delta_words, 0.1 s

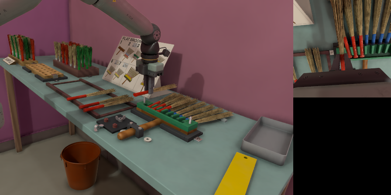R 31 272 839, 6 100 6, 70 0 -71, 12. Camera 373, 3 34 94, 100 -8 0

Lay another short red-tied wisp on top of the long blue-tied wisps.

R right 50 down 1 near 20 tipaway 0 close 12
